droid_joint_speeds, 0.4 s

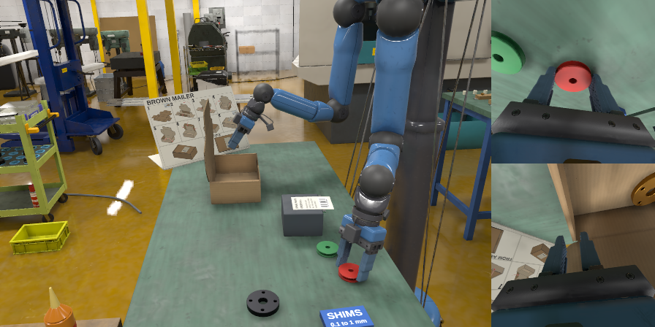R joints -15 -1 116 -9 -83 14, 522 -135 124, 54 -1 -84, 2 100 0, 25. L joints 65 -11 111 9 -88 -35, 252 504 18, 23 13 -97, -49 87 0, 57. Torso joints 762. Base. Camera 521 1251 616, -3 -92 -38, -100 5 -4

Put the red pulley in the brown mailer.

[0.00, 0.00, 0.00, 0.00, 0.00, 0.00, 0.73, 0.00, 0.04, 0.30, 0.00, -0.34, 0.05, 0.51, 0.000, 0.000, 0.000, 0.000]
